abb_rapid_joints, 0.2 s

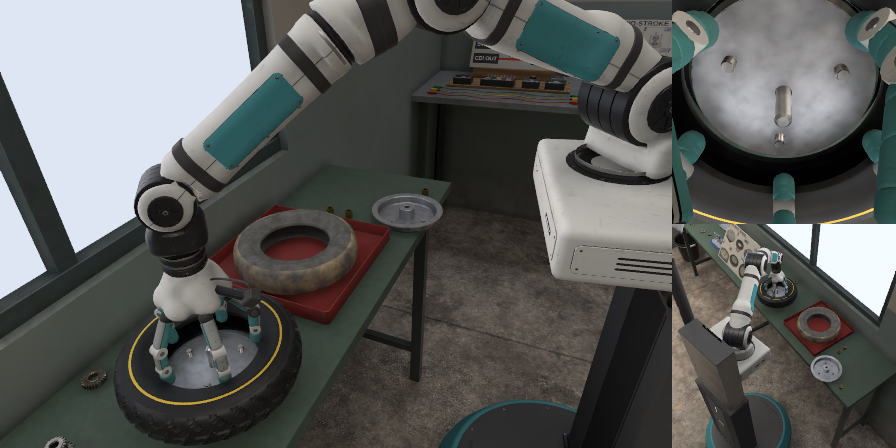R joints -29 55 71 0 53 0, 639 322 106, 0 -1 -100, 87 49 0, 122, tips 0 -70 147, 66 -22 150, 41 56 151, -40 55 150, -66 -21 150. Torso joints 755. Base. Camera 289 758 611, 26 -82 -51, -96 -26 -6
MoveAbsJ [-29.1,55.4,71.5,-0.4,53.0,0.3], vmax, fine, tool0;
g_MoveTo 122.2;
Set_thumb [0.0,-70.3,147.0];
Set_index [65.5,-21.7,150.0];
Set_middle [40.6,55.6,150.9];
Set_ring [-40.2,55.0,150.2];
Set_little [-65.6,-21.2,150.0];
Set_torso [755.2];
Set_base [0.0,0.0,0.0];

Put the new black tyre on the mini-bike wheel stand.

MoveAbsJ [-29.2,56.2,71.2,-0.4,52.4,0.3], vmax, fine, tool0;
g_MoveTo 158.1;
Set_thumb [0.0,-110.1,132.1];
Set_index [117.6,-37.7,122.4];
Set_middle [74.4,99.9,122.5];
Set_ring [-71.3,101.0,122.3];
Set_little [-116.7,-41.5,122.3];
